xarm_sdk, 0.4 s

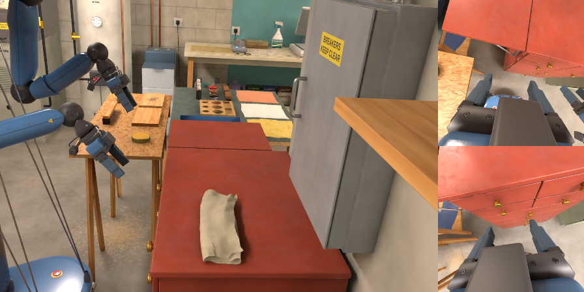R 432 -118 944, 65 -1 -76, -1 -100 1, 78. L 421 180 1050, 53 -12 -84, 0 -99 14, 78. Base. Camera 642 -1262 1530, 8 91 -40, 100 -6 6
right.set_servo_cartesian([431.5, -118.1, 944.3, 179.6, -40.2, 0.0])
right.set_gripper_position(702)
left.set_servo_cartesian([420.6, 180.5, 1050.3, 170.4, -31.5, 4.8])
left.set_gripper_position(707)
base.move(0.0, 0.0, 0.0)

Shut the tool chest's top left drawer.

right.set_servo_cartesian([402.8, -147.5, 973.1, 180.2, -41.2, -0.5])
right.set_gripper_position(729)
left.set_servo_cartesian([420.5, 180.4, 1050.4, 170.4, -31.5, 4.8])
base.move(0.2, 0.0, 0.0)
